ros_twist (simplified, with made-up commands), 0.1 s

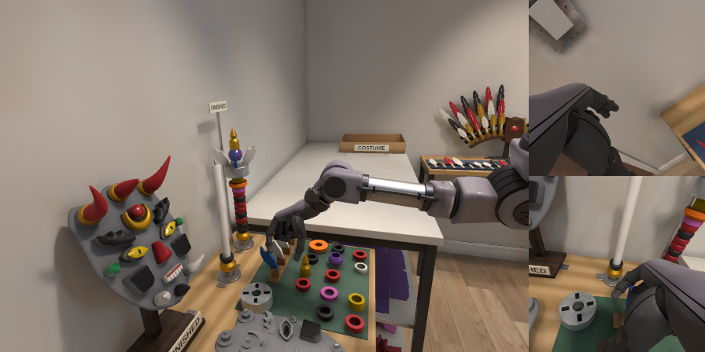R 491 -306 112, 8 39 -92, 94 -32 -5, 38, tips 15 10 124, 24 82 126, 5 43 74, -11 40 65, -27 38 59. L 592 425 282, 0 0 -100, -100 0 0, 96, tips 15 12 123, 26 -105 124, 5 -106 125, -16 -106 122, -40 -102 103. Base. Camera 307 264 500, 35 -89 -30, -94 -34 -6

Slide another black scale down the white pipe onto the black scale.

right_twist: {linear: {x: -0.209, y: 0.074, z: -0.105}, angular: {x: 0.04, y: 0.02, z: 0.84}}
right_gripper: {position: 0.038}
right_thumb: {thumb_x: 0.000, thumb_y: 0.000, thumb_z: 0.000}
right_index: {index_x: 0.000, index_y: 0.000, index_z: 0.000}
right_middle: {middle_x: 0.000, middle_y: 0.000, middle_z: 0.000}
right_ring: {ring_x: 0.002, ring_y: -0.003, ring_z: 0.010}
right_little: {little_x: 0.000, little_y: 0.000, little_z: 0.000}
left_twist: {linear: {x: 0.000, y: 0.000, z: 0.000}, angular: {x: 0.00, y: 0.00, z: 0.00}}
left_gripper: {position: 0.096}
left_thumb: {thumb_x: 0.000, thumb_y: 0.000, thumb_z: 0.000}
left_index: {index_x: 0.000, index_y: 0.000, index_z: 0.000}
left_middle: {middle_x: 0.000, middle_y: 0.000, middle_z: 0.000}
left_ring: {ring_x: 0.000, ring_y: 0.000, ring_z: 0.000}
left_little: {little_x: 0.000, little_y: 0.000, little_z: 0.000}
cmd_vel: {linear: {x: 0.000, y: 0.000}, angular: {z: 0.00}}
